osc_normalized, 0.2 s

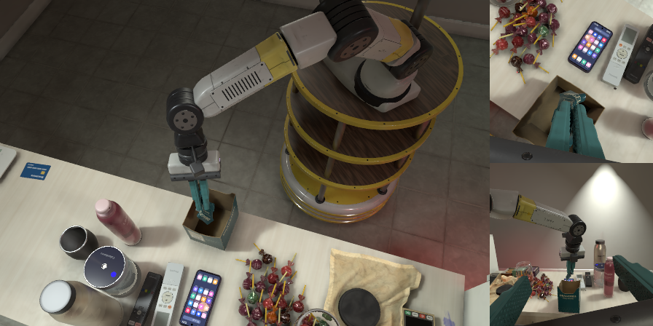R 436 -118 425, 64 77 -7, 76 -61 20, 110. L 750 280 195, 15 34 -93, 91 -41 0, 7. Camera 786 671 1042, -18 -46 -87, -89 45 -5

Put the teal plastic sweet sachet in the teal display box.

[0.000, 0.000, 0.000, 0.000, 0.000, 0.000, -1.00, -0.001, 0.003, -0.192, -0.112, 0.053, 0.001, 0.92]
